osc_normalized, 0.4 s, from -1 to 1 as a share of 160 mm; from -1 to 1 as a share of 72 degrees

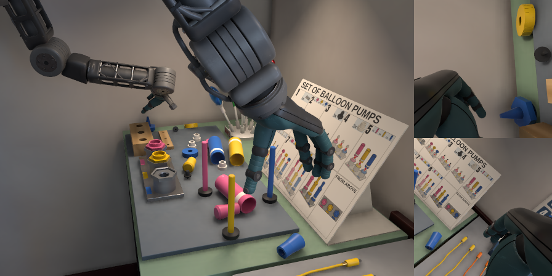R 514 -487 1027, 0 1 -100, 97 25 0, 96, tips 15 -12 123, 21 106 124, 4 106 125, -13 107 122. L 415 405 863, -59 45 -66, -61 -79 1, 20, tips 15 -22 124, 15 -70 125, 6 -43 74, -10 -40 66. Base. Camera 282 -913 1285, 25 89 -38, 96 -27 -1

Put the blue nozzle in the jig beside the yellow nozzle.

[0.000, 0.000, 0.000, 0.000, 0.000, 0.000, -1.00, 0.000, 0.000, 0.000, 0.000, 0.000, 0.000, 0.000, 0.000, 0.000, 0.000, 0.000, 0.000, 0.026, 0.130, -0.132, 0.039, 0.060, 0.064, 0.57, -0.006, 0.008, 0.001, -0.006, -0.015, 0.001, 0.000, -0.001, 0.006, 0.000, 0.000, 0.000, 0.000, 0.000, 0.000]
